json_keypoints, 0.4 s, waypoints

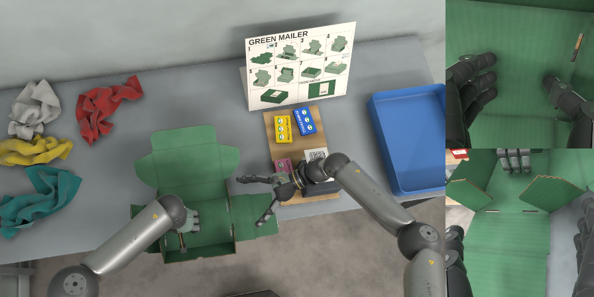R 568 -30 65, -17 88 -45, 99 15 -8, 126, tips 0 -76 145, 23 74 147, 0 74 147, -23 74 147. L 535 203 20, 0 -1 -100, 2 100 -1, 52, tips 0 36 145, 23 -34 146, 0 -34 147, -23 -34 147. Base. Camera 349 106 1302, 31 -6 -95, -17 -99 0
{"right": {"points": [588.4, -135.5, 119.2, 496.1, -41.0, 71.4, 640.1, -19.2, 59.6], "thumb": [0.0, -76.1, 144.9], "index": [23.0, 73.9, 147.0], "middle": [0.0, 74.0, 146.9], "ring": [-23.0, 73.8, 147.1]}, "left": {"points": [534.9, 203.6, 140.3, 535.8, 238.9, 20.1, 534.6, 167.0, 20.5], "thumb": [0.0, 35.5, 144.9], "index": [23.0, -34.0, 146.4], "middle": [0.0, -34.1, 146.5], "ring": [-23.0, -33.7, 146.5]}, "base": [0.0, 0.0, 0.000]}

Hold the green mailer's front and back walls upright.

{"right": {"points": [602.9, -133.3, 107.7, 510.9, -31.1, 78.9, 651.1, -20.4, 39.5], "thumb": [0.0, -76.0, 145.0], "index": [23.0, 73.8, 147.1], "middle": [0.0, 74.2, 147.0], "ring": [-23.0, 73.7, 147.1]}, "left": {"points": [534.1, 203.7, 128.6, 533.8, 238.8, 8.5, 533.3, 167.9, 8.7], "thumb": [0.0, 32.8, 145.3], "index": [23.0, -38.1, 148.2], "middle": [0.0, -35.1, 146.6], "ring": [-23.0, -33.8, 147.1]}, "base": [0.0, 0.1, 0.000]}
